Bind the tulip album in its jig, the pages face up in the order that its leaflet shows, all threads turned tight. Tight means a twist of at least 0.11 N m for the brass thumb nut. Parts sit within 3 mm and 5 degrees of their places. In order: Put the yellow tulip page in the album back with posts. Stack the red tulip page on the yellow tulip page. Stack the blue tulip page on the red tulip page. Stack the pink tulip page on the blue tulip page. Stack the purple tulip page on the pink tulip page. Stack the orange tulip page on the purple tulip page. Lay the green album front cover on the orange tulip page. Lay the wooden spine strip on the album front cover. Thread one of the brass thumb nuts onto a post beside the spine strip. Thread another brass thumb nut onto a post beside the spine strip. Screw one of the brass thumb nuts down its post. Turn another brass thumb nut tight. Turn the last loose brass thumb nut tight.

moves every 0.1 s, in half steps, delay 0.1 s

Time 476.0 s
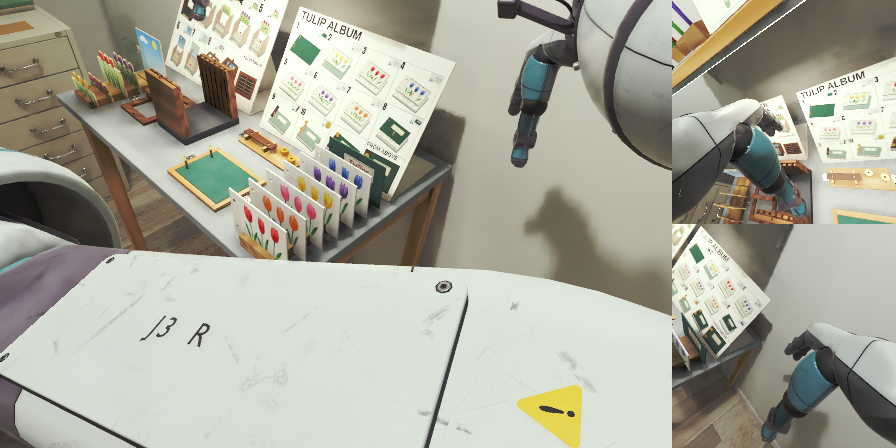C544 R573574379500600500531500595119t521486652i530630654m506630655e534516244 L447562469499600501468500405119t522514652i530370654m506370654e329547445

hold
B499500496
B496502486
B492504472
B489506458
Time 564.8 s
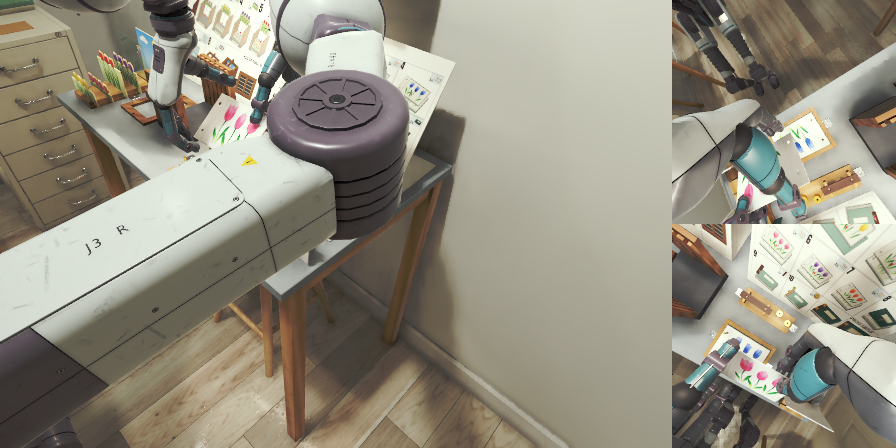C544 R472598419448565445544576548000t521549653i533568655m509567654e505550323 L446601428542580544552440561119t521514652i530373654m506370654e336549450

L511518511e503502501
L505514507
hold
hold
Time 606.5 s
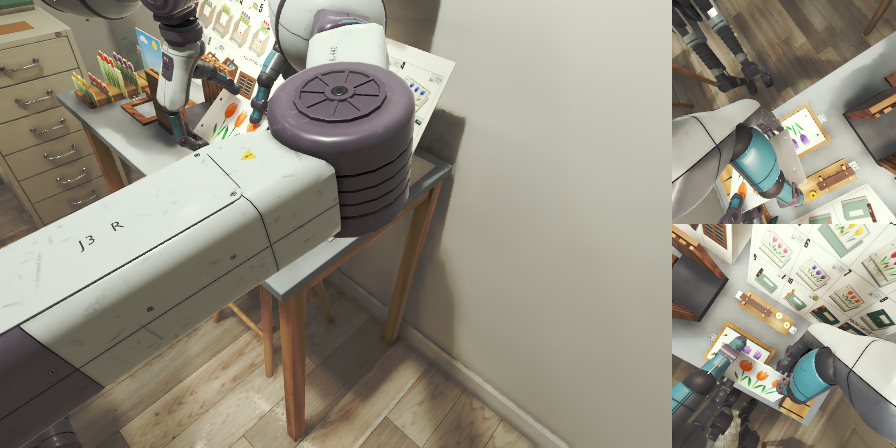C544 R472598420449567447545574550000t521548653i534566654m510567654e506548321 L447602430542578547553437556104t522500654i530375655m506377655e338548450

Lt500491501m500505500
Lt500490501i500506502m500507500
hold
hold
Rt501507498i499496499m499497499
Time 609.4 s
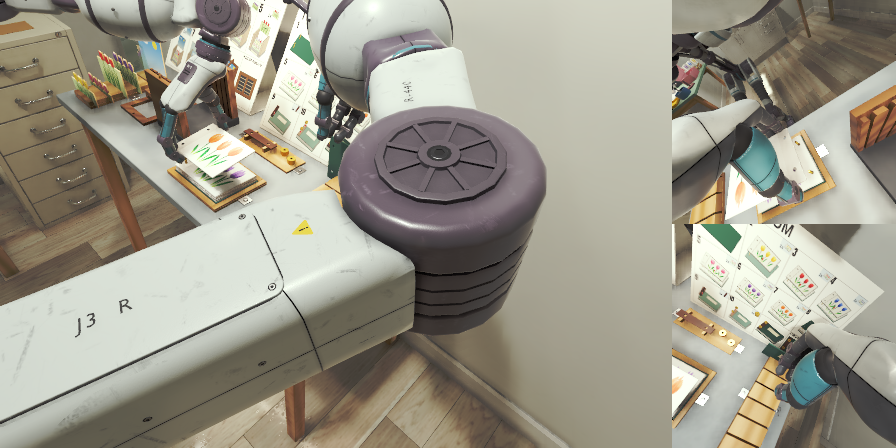C544 R508599413477594476564533569014t521541653i533575654m509576654e522543291 L435621436505600506569492572101t522499654i530377656m505379655e347557451

R563504495528500475500 L498530510491500508500e518516501
R562508493527500476500 L499524503495500504500e509510501
R559514495525502476500 L500512500
R544520496519502483500
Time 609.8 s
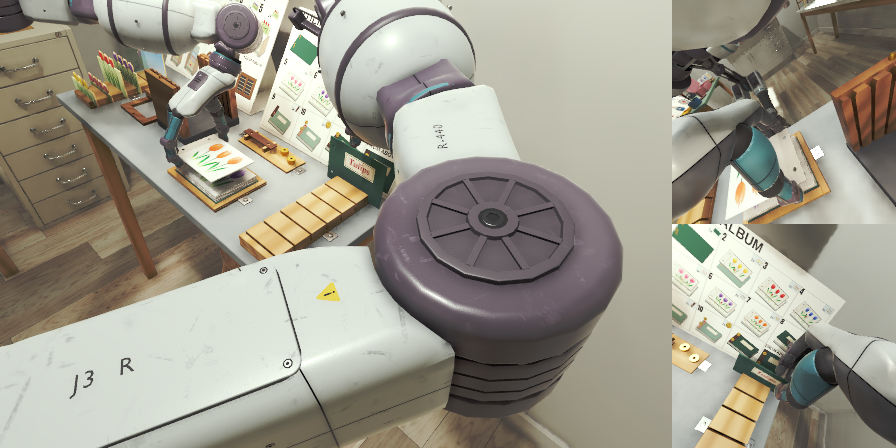C544 R522601412495600495567507574014t521541653i533575654m509576654e526545279 L435626438499600499569502572101t522499654i530377656m505379655e349559452

R524534496511500491500
R508532499
R503516501501500497500
hold
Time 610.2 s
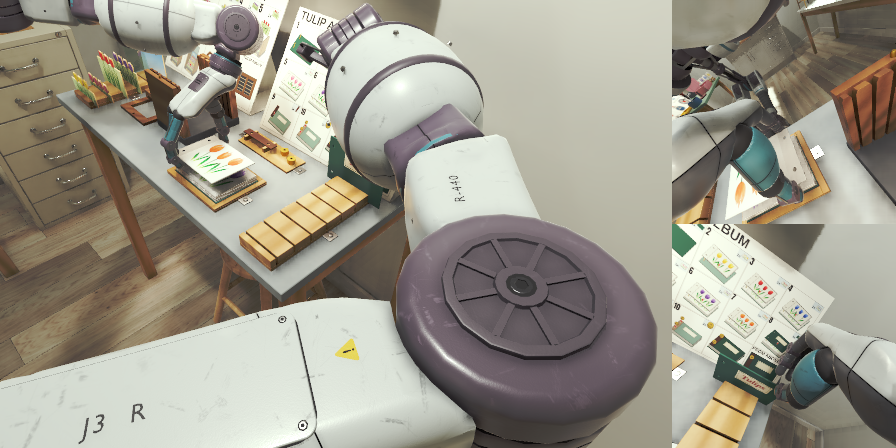C544 R527607412501600503568497574014t521541653i533575654m509576654e527549276 L435626438499600499569501572101t522499654i530377656m505379655e349559452

hold
hold
hold
hold
R499502498
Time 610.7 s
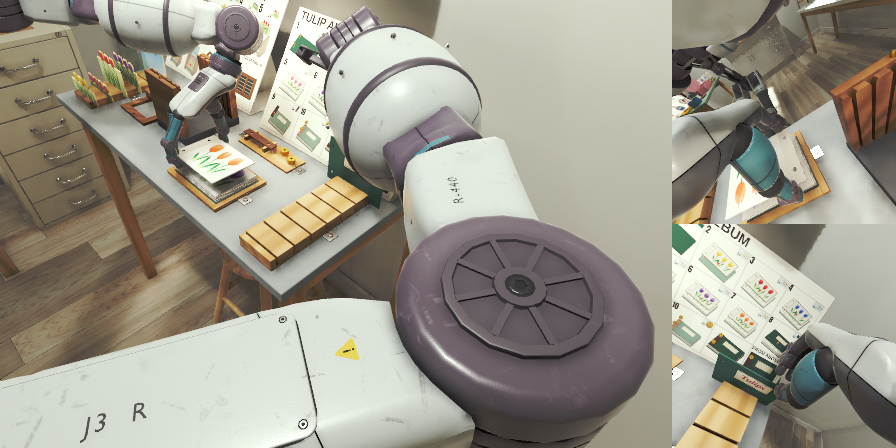C544 R527607412502600503568497573014t521541653i533575654m509576654e527549276 L435626438499600499569501572101t522499654i530377656m505379655e349559452

hold
R502500499
hold
R500500500
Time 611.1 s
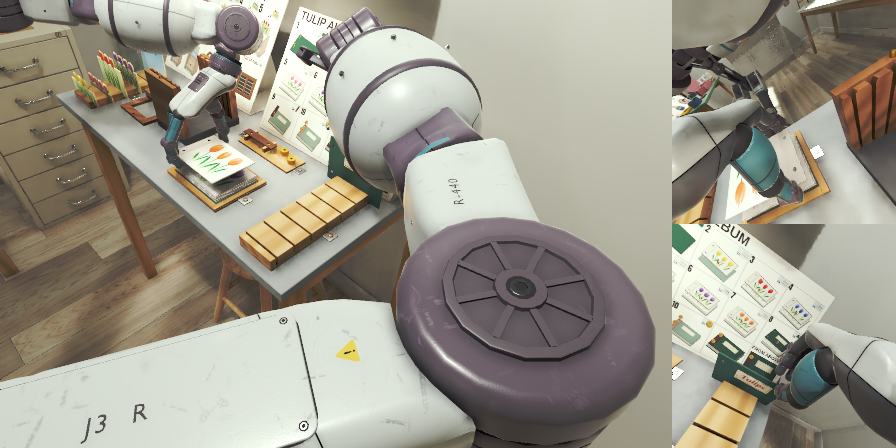C544 R527607412502600503568497573014t521541653i533575654m509576654e527549276 L435626438499600499569501572101t522499654i530377656m505379655e349559452

R500508500498500501500 L500504500503500501500
R502520504497500503500e499502507 L499512498505498502500
R502530504497500503500 L499514498
R502532504
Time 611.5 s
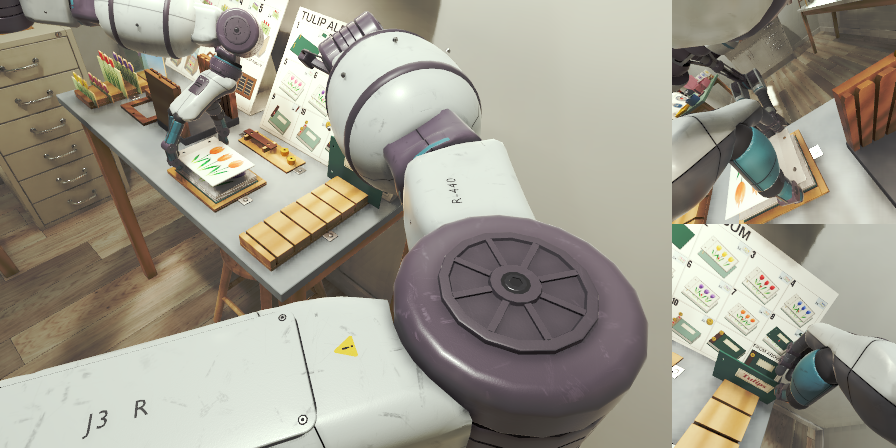C544 R528610412500600501568499573014t521541653i533575654m509576654e527550277 L435628438498600501569500573101t522499654i530377656m505379655e350560452

R501530502
R500528500
R499520498
hold
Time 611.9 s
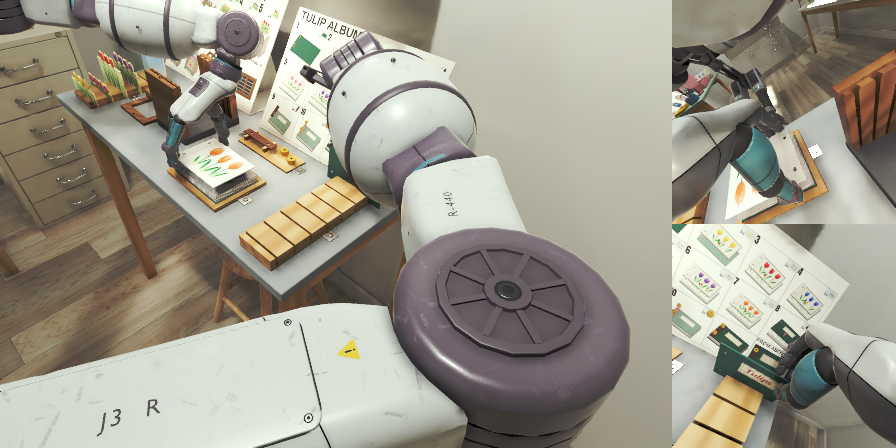C544 R528616413500600501568499573014t521541653i533575654m509576654e528553278 L435628438498600501569500573101t522499654i530377656m505379655e350560452

R500502500
Rm500499500
Rt500504500i500496500m500495500
hold
Ri500496500m500495500
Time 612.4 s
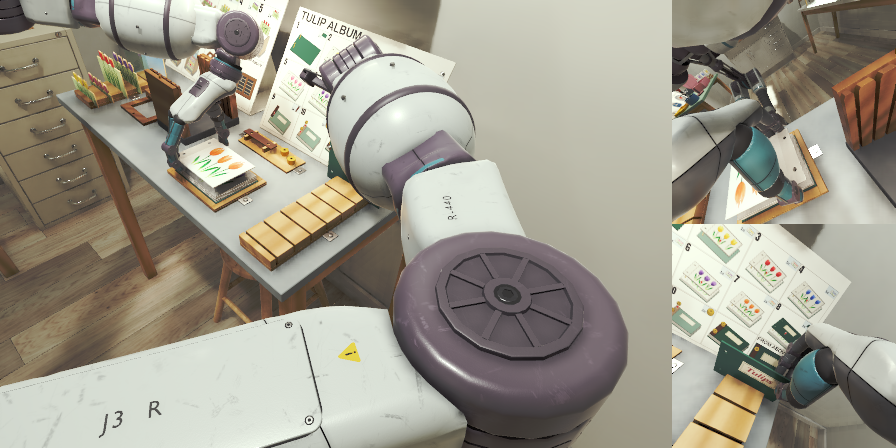C544 R528616413500600501568499573008t521544653i533572654m510572654e528553278 L435628438498600501569500573101t522499654i530377656m505379655e350560452

Rt500503500i500496500m500495500
Rt500503500i500496500m500495500 Lt499489501i499505501m501506501
Rt500503500i500496500m500495500
Rt500499500i500496500m499499500
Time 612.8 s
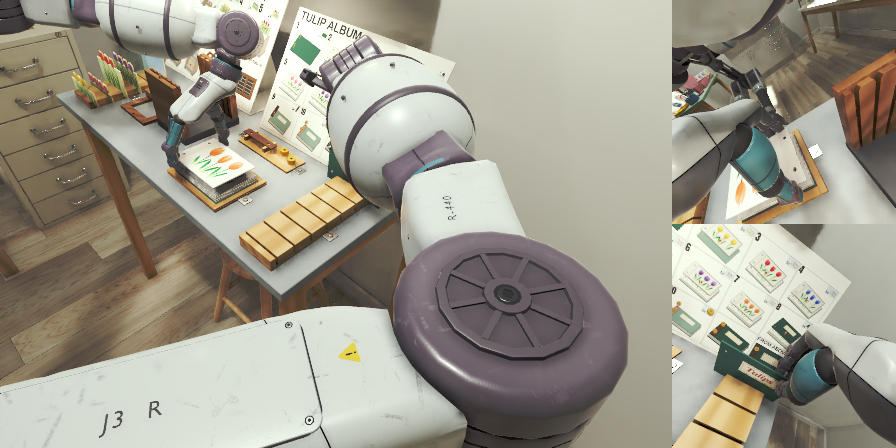C544 R528616413500600501568499573001t521546653i533568654m510567655e528553278 L435628438498600501569500573101t521499654i529377656m506379655e350560452

Rt501503499i500499500m499498499
Rt501509497i499498499m499496498
Rt502515495i499496498m499494497
Rt502515495i499495497
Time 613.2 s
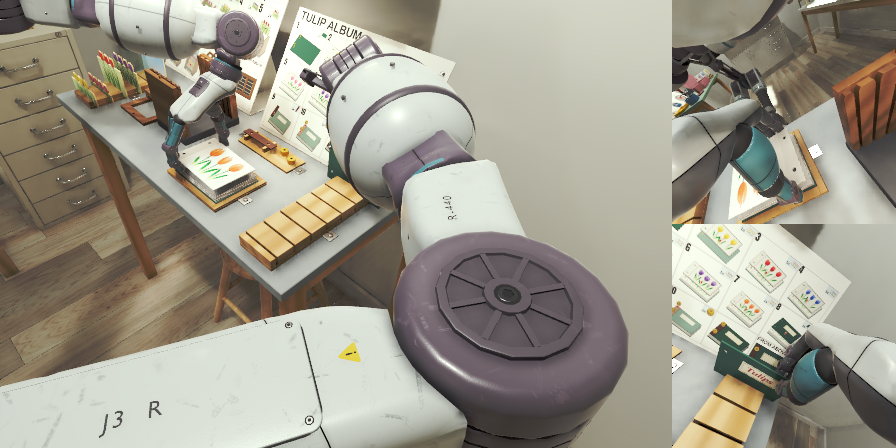C544 R528616413500600501568499573000t521548652i533566654m508566654e528553278 L435628438498600501569500573101t521499654i529377656m506379655e350560452

Ri499494498m500493497
Rt501513496
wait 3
L500502500
L500504500
L498506501500498500500
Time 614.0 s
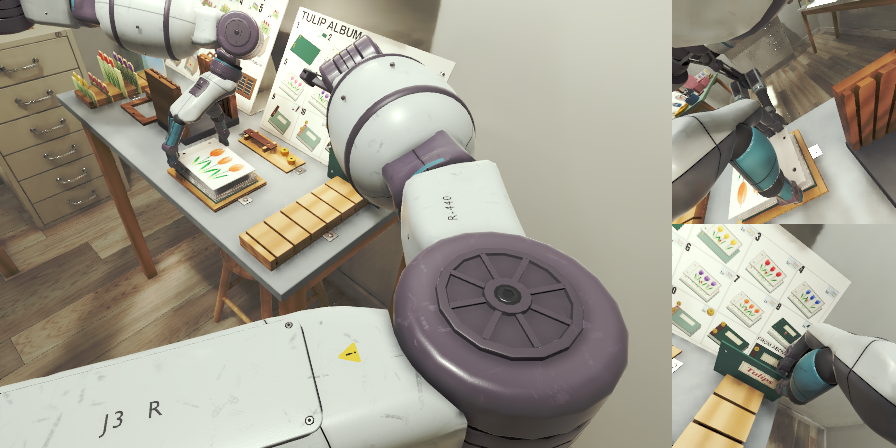C544 R528616413500600501568499573000t521548653i533566654m510566654e528553278 L435629438498600501569500573101t521499654i529377656m506379655e350560452

L500510500t501489501m500506500
L500512500
L500512500
L500508500t500494501i500502501m500503500
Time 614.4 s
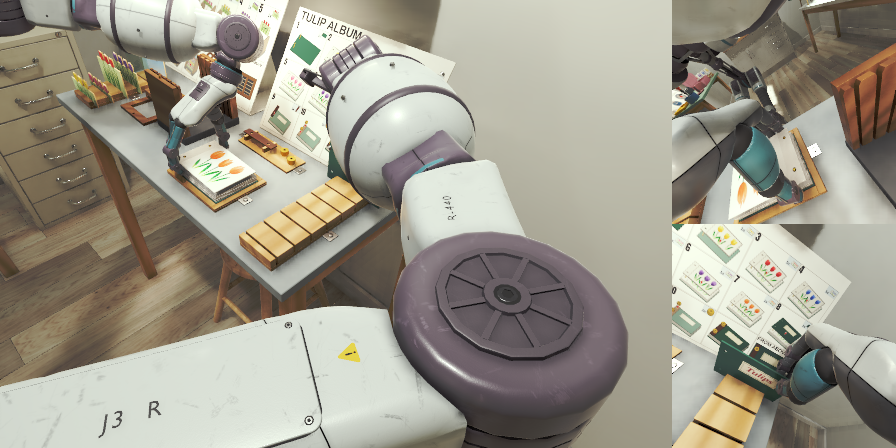C544 R528616413500600501568499573000t521548653i533566654m510566654e528553278 L434631438498600501568500573101t522499654i529377656m506379655e350561452

Lt499500500i501500500m501500500
Lt499500500i500499500m500499500
Lt499500500m500499500
Lt500501500i499499500m500499500
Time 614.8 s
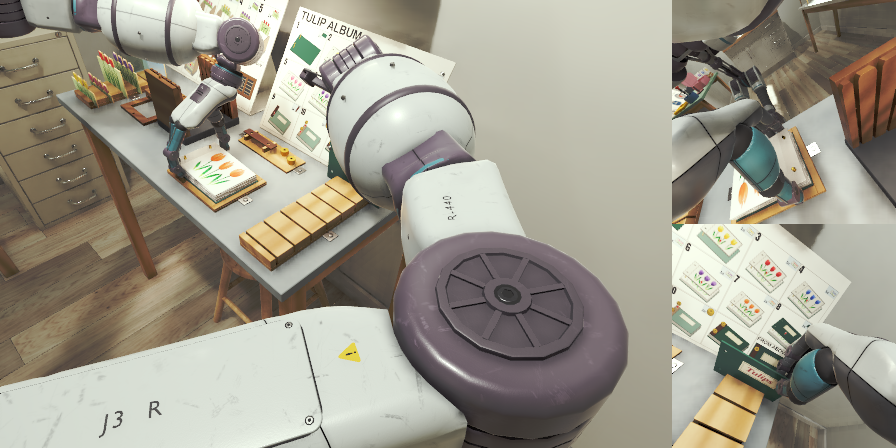C544 R528616413500600501568499573000t521548653i533566654m510566654e528553278 L434632438498600501568500573104t522501654i530376655m506378655e350562452

Li500499500m500499500
Lt500503500i500498499m500497500
hold
Lt500503500
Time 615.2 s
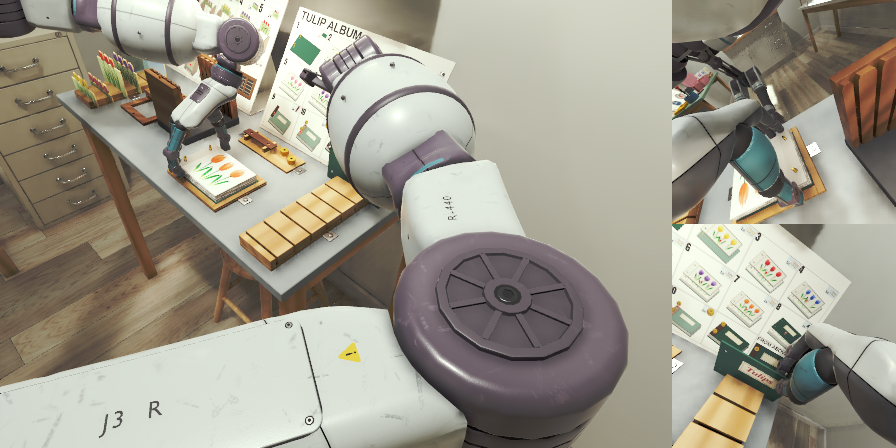C544 R528616413500600501568499573000t521548653i533566654m510566654e528553278 L434632438498600501568500573108t521503654i529375655m506375655e350562452

Lt500505500i500498500m500500499
hold
Li500500501
Li500502501
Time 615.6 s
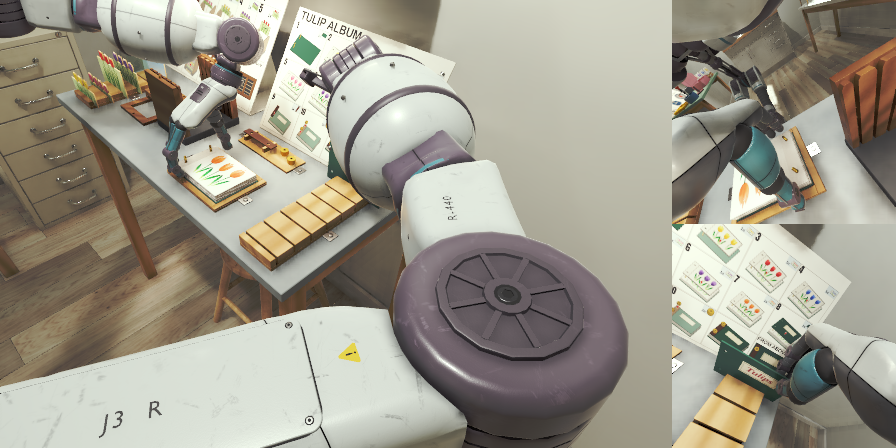C544 R528616413500600501568499573000t521548653i533566654m510566654e528553278 L434632438498600501568500573115t521509653i529372654m506375654e350562452

hold
hold
R500478500 L500478500t500504499i501497499m500496500
R500456500e497474497 L501454497501500497500t500505499i501496499m500495501e497478499
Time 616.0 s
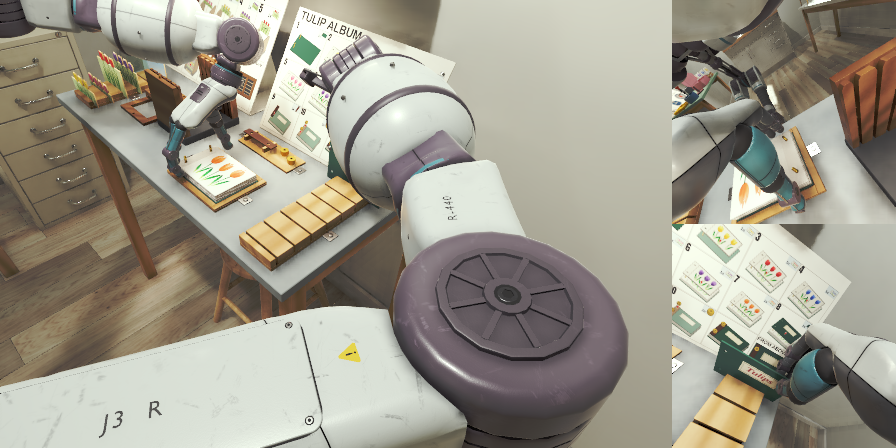C544 R528616413500600501568499573000t521548653i533566654m510566654e528553277 L434631438498600501568500573114t521509653i529374655m506375654e349561452

R498442501498500501500e494464502 L503436492509500492500m500496500e486464497
R495436504497500503500e493464509 L504432489517502484500m500498500
R489424515492500508500e486462528 L506434489523502477500
R482414525488500512500e479458544 L508438488524500475500
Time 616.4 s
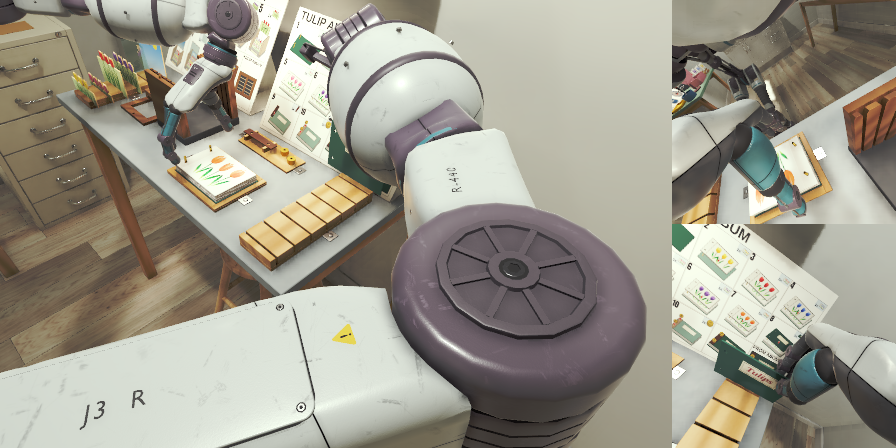C544 R527604413498600499568502573000t521548653i533566654m510566654e526545280 L436618436507599510568488572119t521513652i530371654m506370654e344554451

R465422524482500519500e474458557 L508438488524502475500
R446446517475500524500 L506442484524502475500
R433476507473500524500 L509440485524500475500
R425504497472500527500 L510440487524502475500
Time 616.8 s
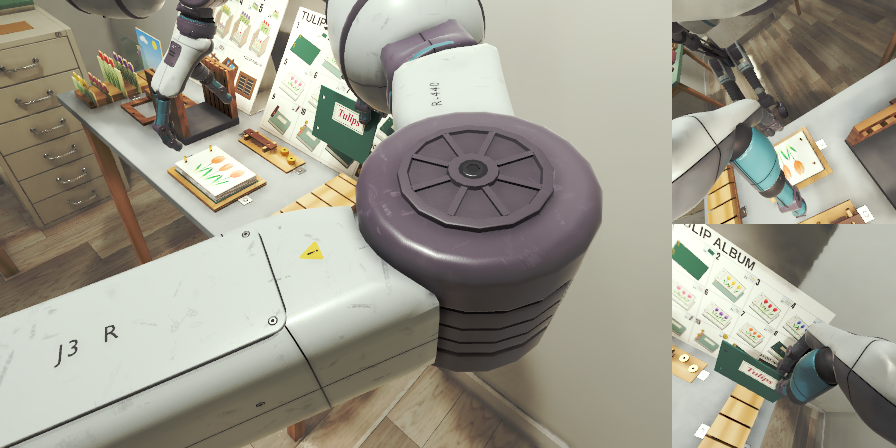C544 R517589417484597485566522572000t521548653i533566654m510566654e520539292 L438604434526592529564461567119t521514652i530372654m506370654e336548450

R423518494472500527500e480506550 L508444488525502476500
R421520494472500525500e478506551 L508448488523500477500e473480494
R421520493472500525500e478510551 L504460489516500482500
R421520493472500527500 L504472494510502487500
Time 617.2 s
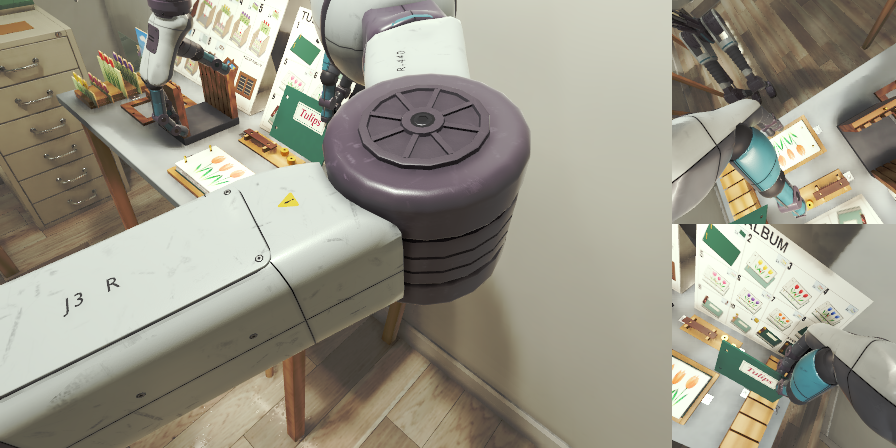C544 R500592414466587465559548564000t521548653i533566654m510566654e516540303 L441592432541580544555440557119t521514652i530372654m506370654e331545449

R420524497472500527500 L503488497506502493500
R423524503473500524500
R428522514479500518500
R437518525488500512500e471514549
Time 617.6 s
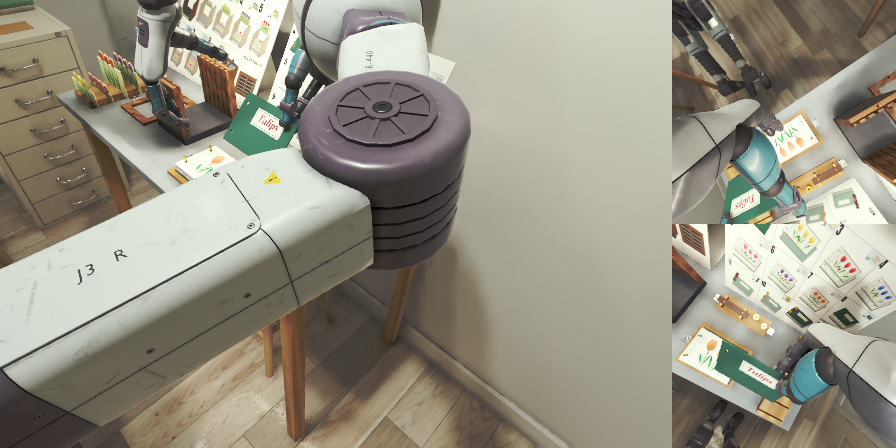C544 R482596413451572450549570553000t521548653i533566654m510566654e511546314 L441589432545576547553435555119t521514652i530372654m506370654e331544449

R450512530e473506540
R466510528498500501500e477504534
R483506516e487502516 L500500500
hold
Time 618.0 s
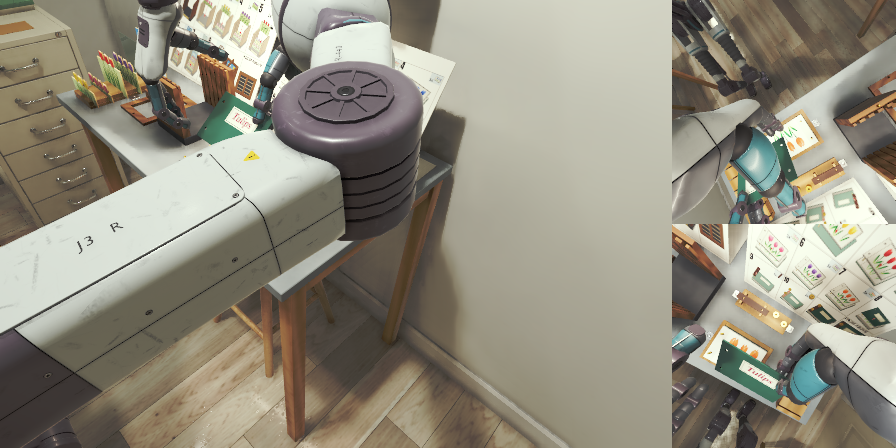C544 R472598419449568447546573550000t521548653i533566654m510566654e506547321 L441590432545576547553435555119t521514652i530372654m506370654e331545449

hold
R499502498t500513496m499493496
hold
hold
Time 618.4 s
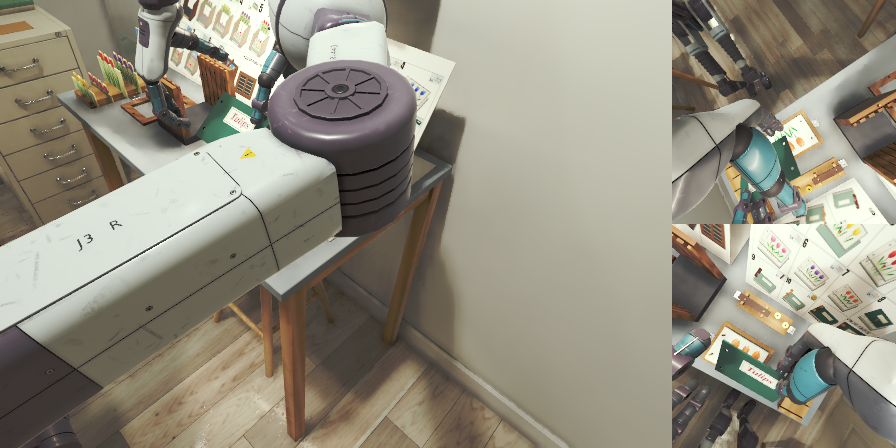C544 R472598419449568447546573550000t521548653i533566654m510566654e506547321 L441589432545576547553435555119t521514652i530372654m506370654e331544449

hold
R501500502
hold
R498500501
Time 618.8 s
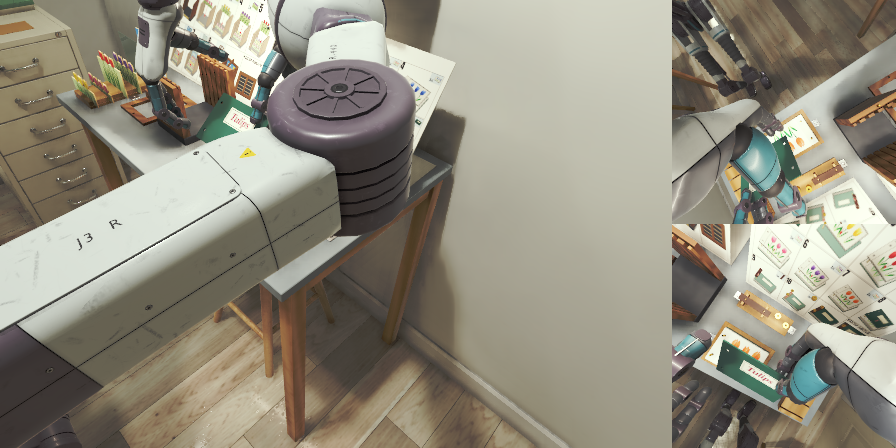C544 R472598420449568447546573550000t521548653i533567654m510566654e506547321 L441589432545576547553435555119t521514652i530372654m506370654e331544449

hold
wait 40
Rt499513495i499494497m499494497
hold
hold
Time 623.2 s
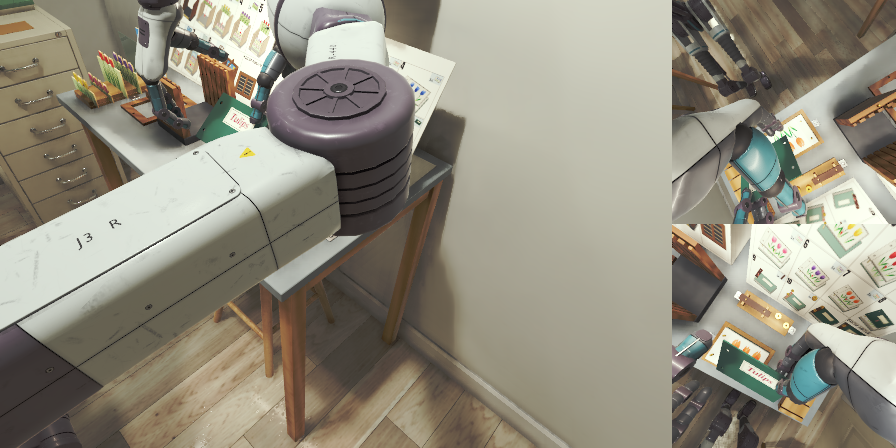C544 R472598420449568447546573550000t521548653i534567654m510566654e506547321 L441589432545576547553435555119t521514652i530372654m506370654e331544449

hold
hold
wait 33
L505518491498500501500
L513534484497500499500
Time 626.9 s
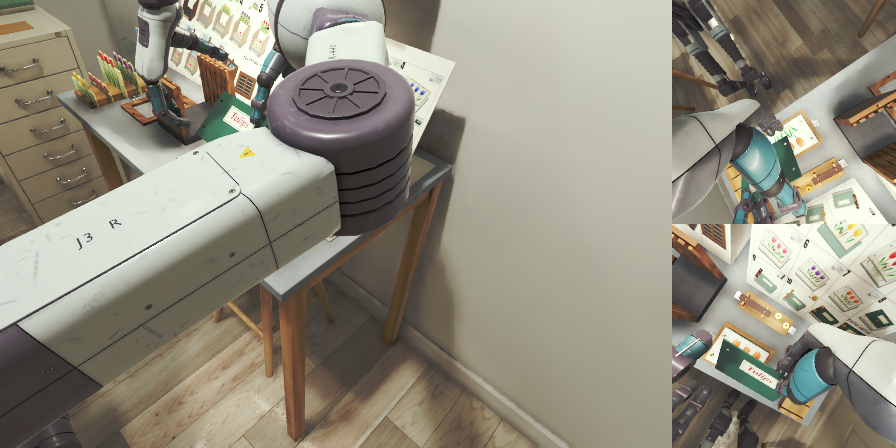C544 R472598420449568447546573550000t521548652i534567654m510566654e506547321 L442591431545577546553436555119t521514652i530372654m506370654e331545449

L517542484497502499500
L517540488497502499500
L514534498
L512526508
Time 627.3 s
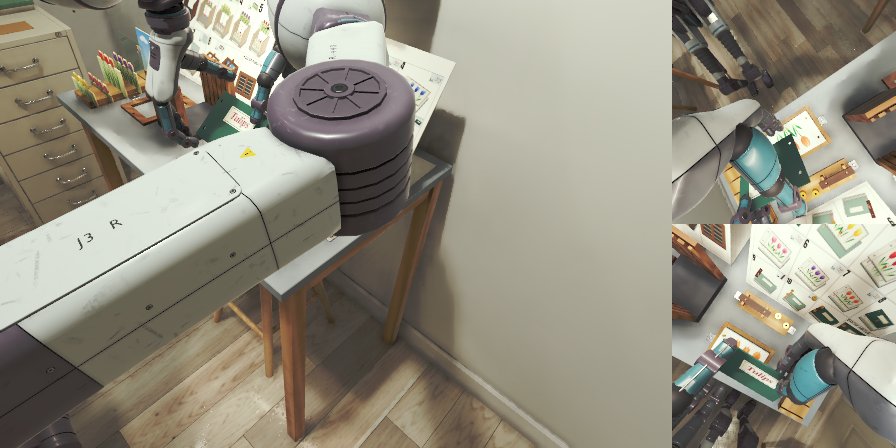C544 R472598420449568447546573550000t521548652i534567654m510566654e506547321 L445599429545577545553436556119t521514652i530372654m506370654e334548450

L511520511
L511518511
hold
L503504501
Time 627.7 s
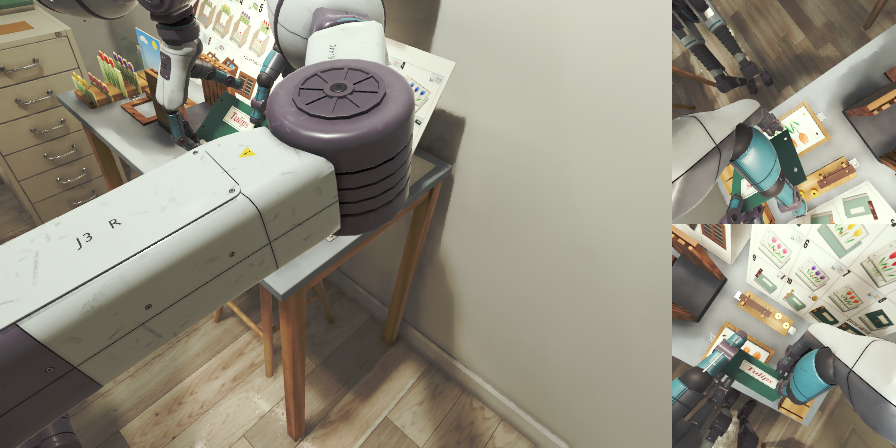C544 R472598420449568447546573550000t521548652i534567654m510566654e506547321 L447603431545577545553436556119t521514652i530372654m506370654e336549450

hold
Lt500491502i500504501m500504500
Lt500487502i500507501m500507500
Lt500485501i500509500m500510500
Lt500495500i500500499m500510500
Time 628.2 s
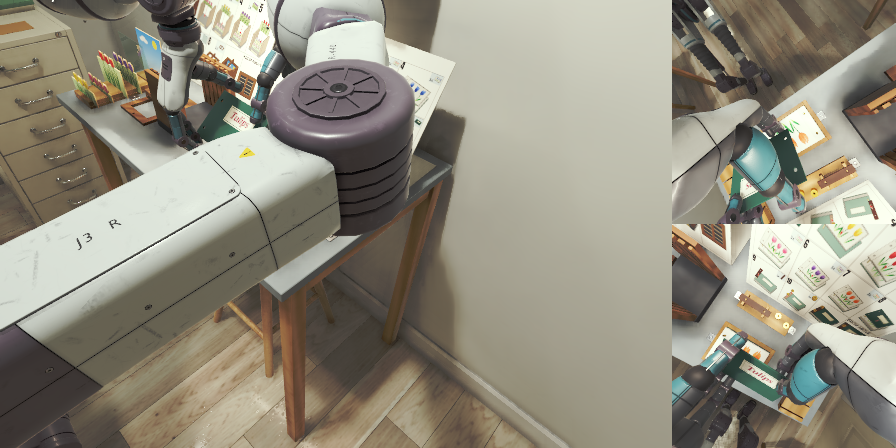C544 R472598420449568447546573550000t521548652i534567654m510566654e506547321 L447603431546577545553436556107t521504653i530380656m506375654e336549450

Lt500501500i500493498m500504500
Lt500496501i500496500m500499500
Lt500490501i500502501m500500501
Lt500486502i499507502m500502501
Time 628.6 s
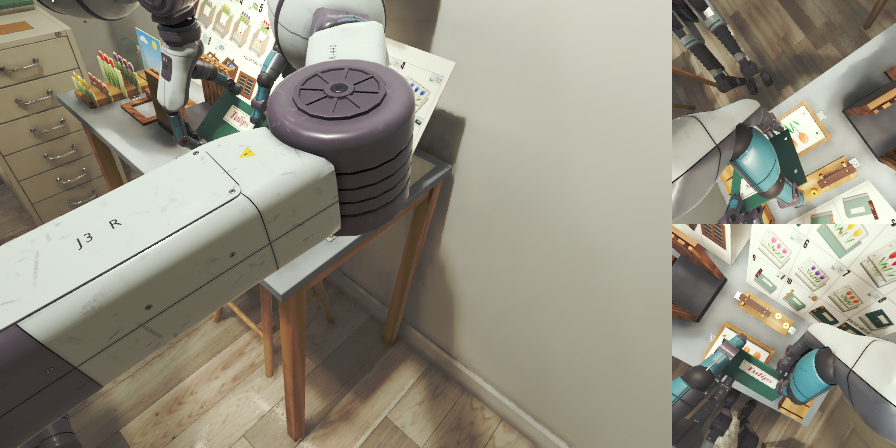C544 R472598420449568447546573550000t521548652i534567654m510566654e506547321 L447603431546577545553436556106t522502653i530374655m506378654e336549450

Lt500490501m500504500
Lt500490501i500506501m500507500
hold
hold
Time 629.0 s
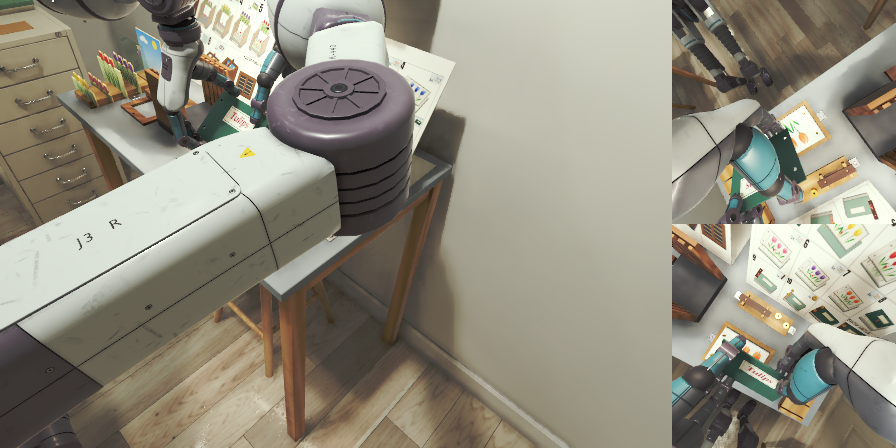C544 R472598420449568447546573550000t521548652i534567654m510566654e506547321 L447603431546577545553436556101t522499654i530378656m505378655e336549450

Li500504501
Rt500506498i499497499m499496498
Rt500499500i500499500m500499500
Ri500501500m500501500
hold
Rt500500499i500501500m500502500
Rt500499500i500502500
Rt500495500i500506500m500506500
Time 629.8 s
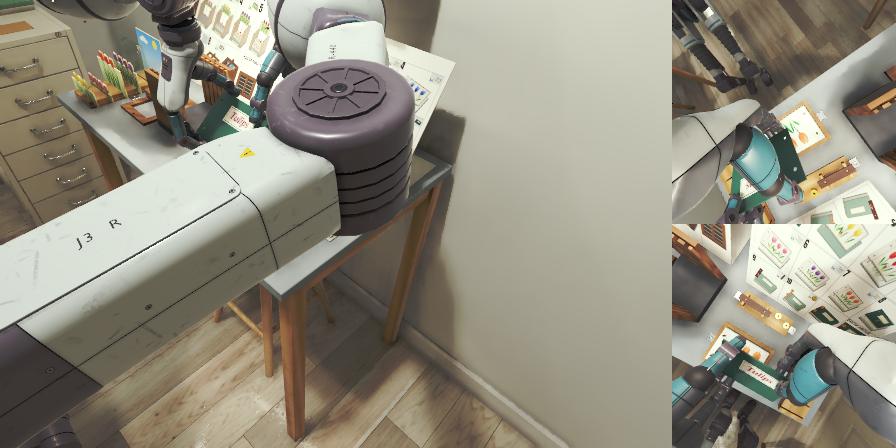C544 R472598420449568447546573550003t521545652i534569654m510568654e506547321 L447603431546577545553436556101t522499654i530377656m505378655e336549450

Rt500494501i500506500m500507500
Rt500496501
hold
L490508498t499490500e488494498
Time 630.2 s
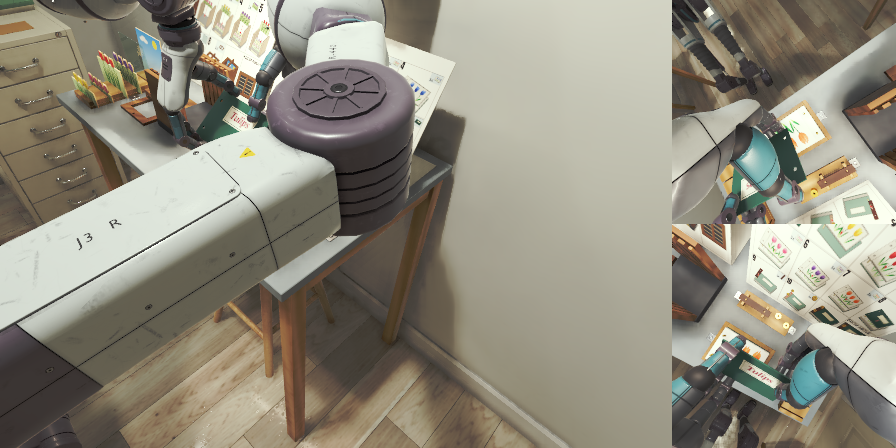C544 R472598420449568447546573550014t521540653i534574654m510575654e506547321 L447603431546577545553436556101t522499654i530377656m505378655e336549450

L475520491e475500498
R509498492 L466528491497500503500e471512499
R524496481 L465534495491500510500
R539494470502500499500 L476532504485500515500
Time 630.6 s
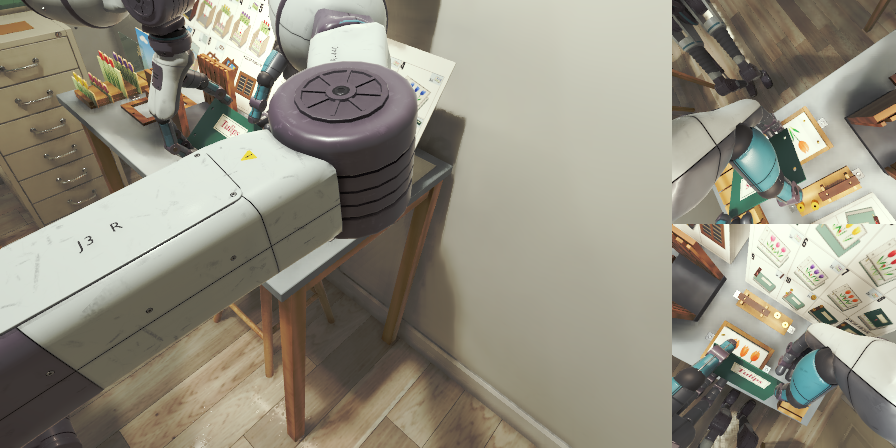C544 R474598418449568447546573550014t521540653i534574654m510575655e508547319 L441609429543580543555439557101t521499653i530377656m505378655e331551450

R547494462505500496500e530488452 L488526512478500520500
R547494456511500489500 L494520518477500523500
R539490455518500481500 L495518519478500525500
R530490454523500477500 L494522518478498525500
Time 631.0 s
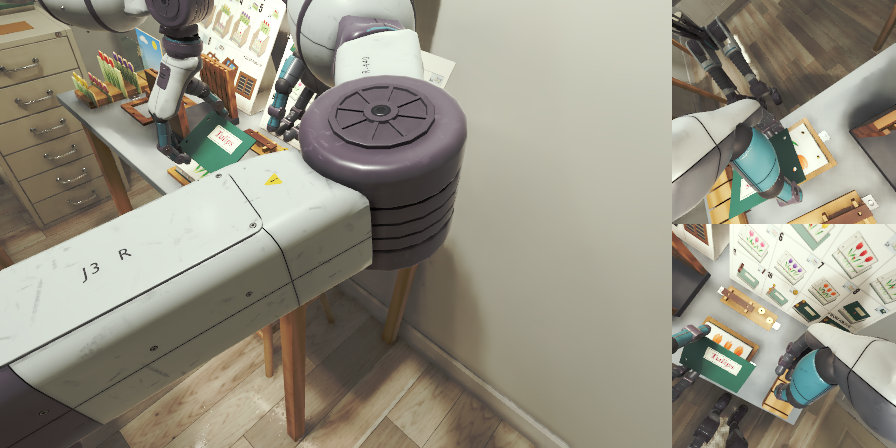C544 R484597409455576453552565556014t521540653i534575654m510575655e515544306 L438614432529591528564459565101t521499653i530377656m505378655e335553451

R529490455525500476500 L494522518478498525500
R527494456525500476500e532478417 L495522519478500525500e539504505
R526494459523500477500e526480419 L495522519478500525500
R520494465520500481500e520488435 L496520517479500522500
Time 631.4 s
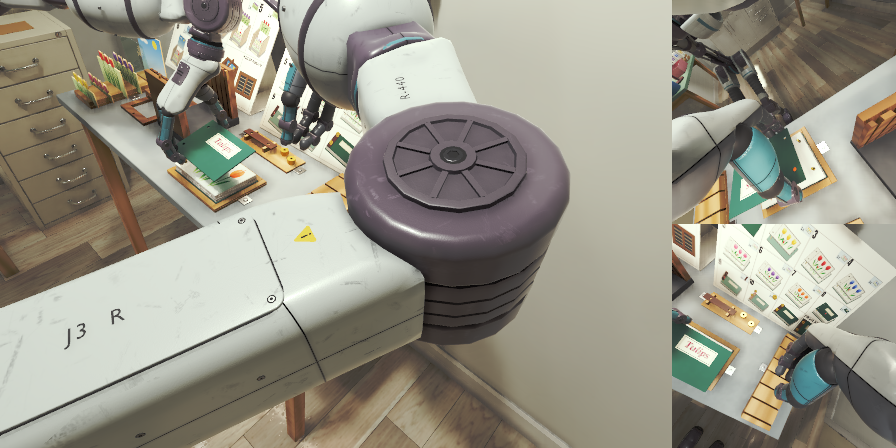C544 R491596400470590469562543566014t521540653i534575654m510575655e522540288 L436619435511599511569484571101t521499653i530377656m505378655e343555451

R515496474514500487500e514492451 L494522518481500521500
R509498485508500492500 L496526515486500517500
R504500494503500497500 L498532510491500510500
L500526504
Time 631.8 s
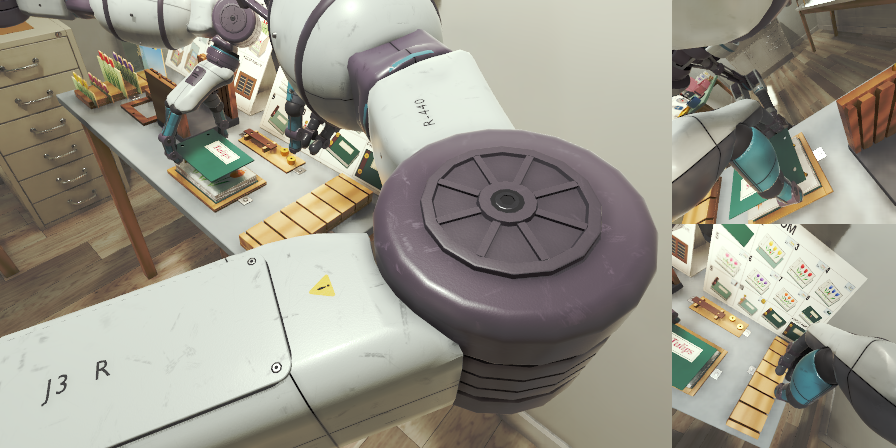C544 R493595397477594476564534569014t521540653i534575654m510575655e524539281 L435625438499600499570501572101t521499653i530377656m505378655e349558451

L500514500501500502500
hold
R500500500
hold
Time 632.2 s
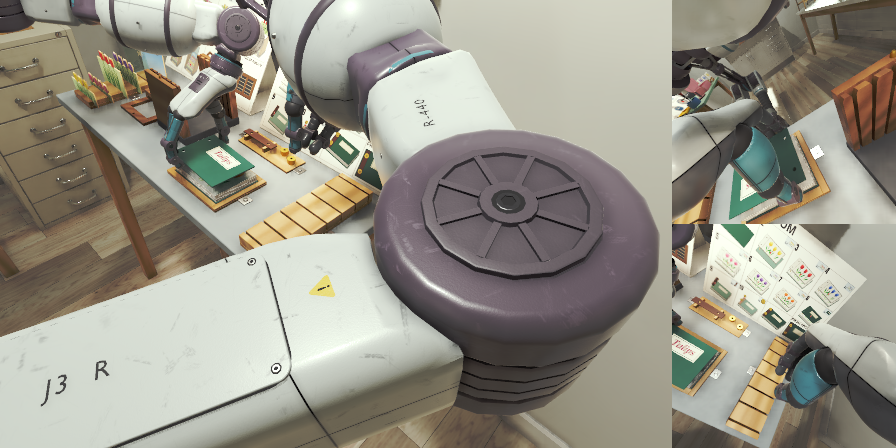C544 R493595397477594476564534569014t521540653i534575654m510575655e524539281 L435626438498600500570501572101t521499653i530377656m505378655e350559452

L498502501499498498500
L498506501497498497500
L498508501497498497500
L498508501497498497500
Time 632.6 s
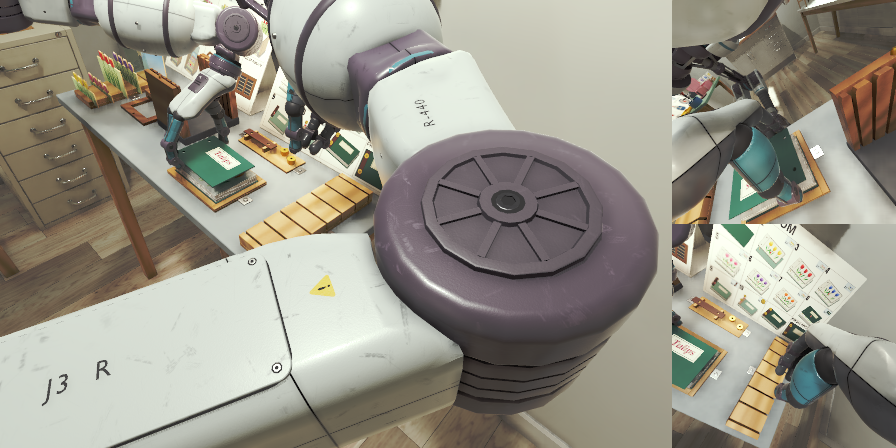C544 R493595397477594476564534569014t521540653i534575654m510575655e524539281 L435627438500600498569501573101t521499653i530377656m505378655e349560452

L500506500
L501504502499500498500
hold
L500500500
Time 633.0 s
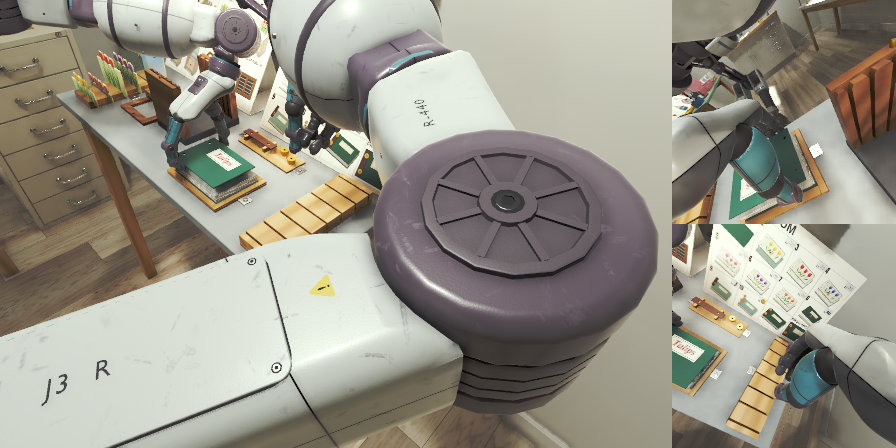C544 R493595397477594476564534569014t521540653i534575654m510575655e524539281 L435628438501600497569501573101t521499653i530377656m505378655e348561452

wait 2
L500504500
L500506500
L500510500
L502510499
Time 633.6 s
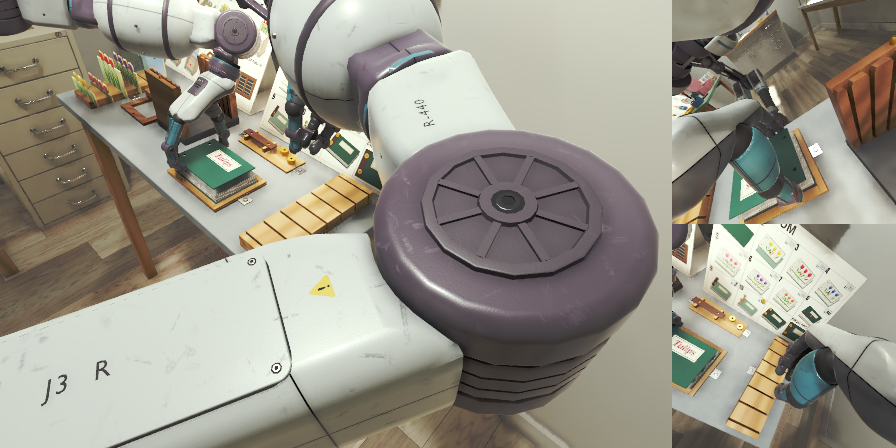C544 R493595397477594476564534569014t521540653i534575654m510575655e524539281 L434629438501600497569501573101t521499653i530377656m505378655e348561452

L502510499t499494501i500503501m501504500
Lt500499500i500501500m500501500
Lt500501500i500499500m500499500
hold
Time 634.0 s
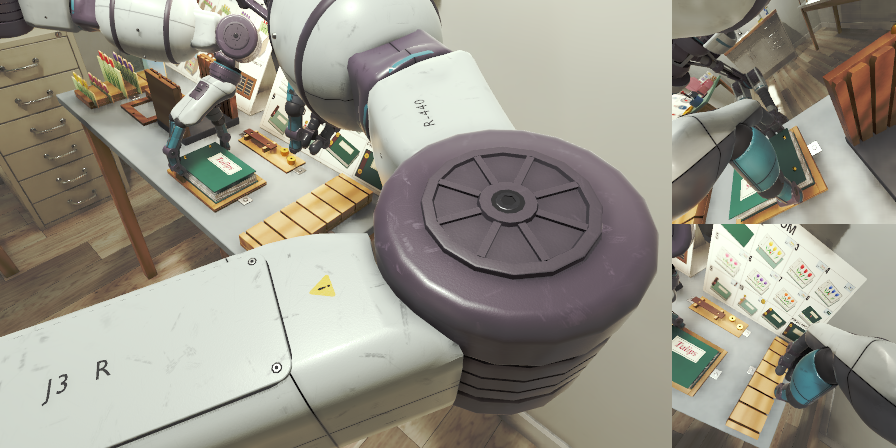C544 R493595397477594476564534569014t521540653i534575654m510575655e524539281 L435631438501600497569501573103t521501653i530377656m506378655e348562452

Li500499500m500499500
Lt500501500i500499500m500499500
Lt500503500i500498499m500496500
Lt500504500m500496500
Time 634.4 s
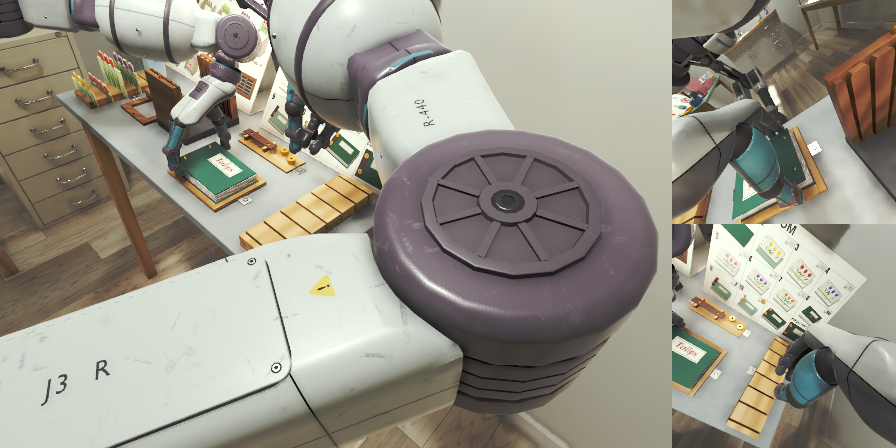C544 R493595397477594476564534569014t521540653i534575654m510575655e524539281 L435631438501600497569501573106t521502653i530376655m506376655e348562452

Li500497499m500498500
Lt500503500i500495498
Li500494498m500502500
Lt500503500
Lm500501500
hold
Li500497499
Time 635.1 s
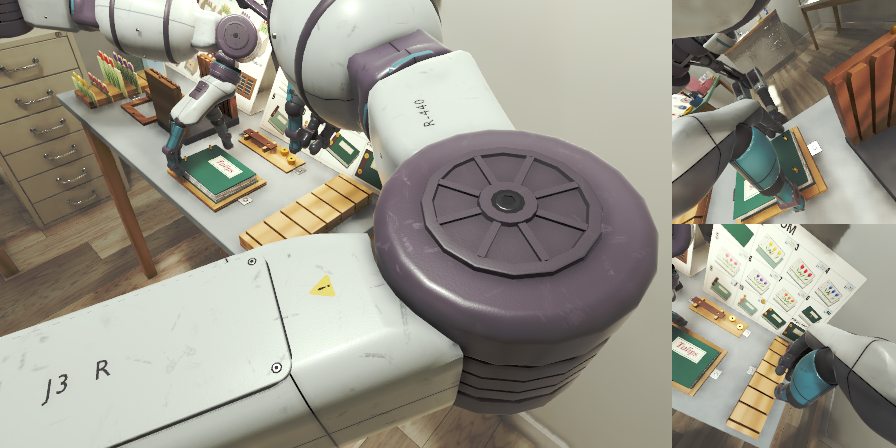C544 R493595397477594476564534569014t521540653i534575654m510575655e524539281 L435631438501600497569501573113t521509653i530376655m506375655e348562452

L500494500
L500476500i500498499e502486499
L500460500i500499499e497480499
L499456498e497480499
L499466498
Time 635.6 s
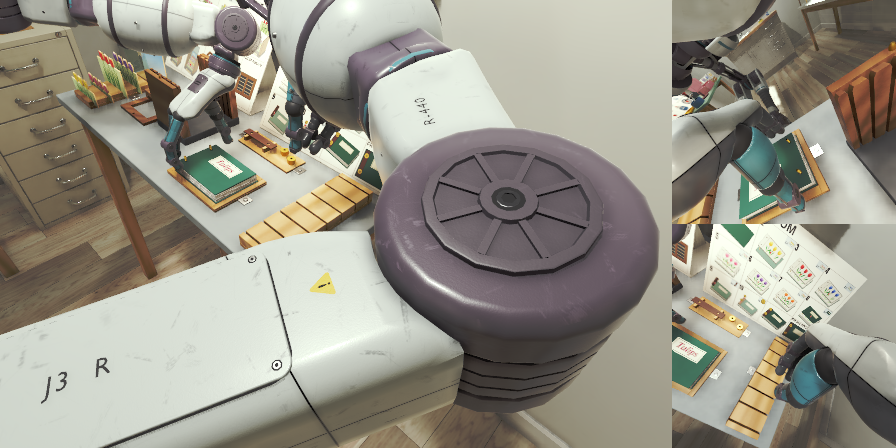C544 R493595397477594476564534569014t521540653i534575654m510575655e524539281 L435625438501600497569501573111t521509653i530379656m506375655e348559452

L500480500
hold
hold
hold
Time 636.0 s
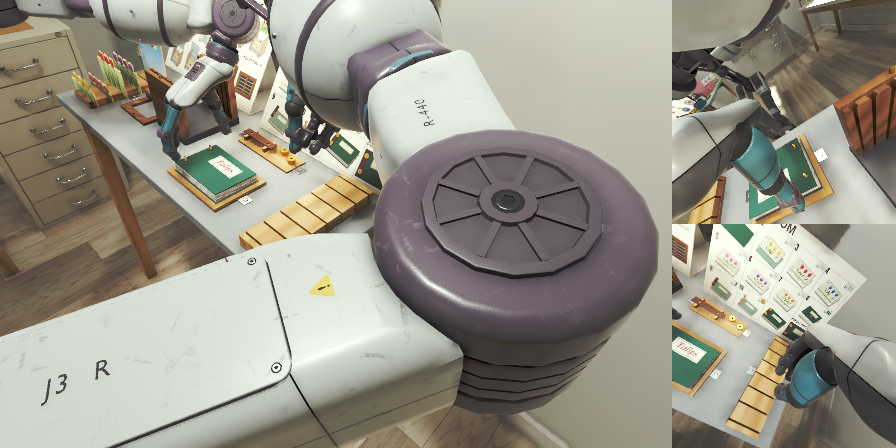C544 R493595397477594476564534569014t521540653i534575654m510575655e524539281 L435621438501600497569501573111t521509653i529380656m506375655e348558451

Li500494498m500503500
Lt500502500i497493498m500527496
Lt500503499i494491497m501552478
Lt500504499i493492497m502561451
Lt501503499i495495498m503542446
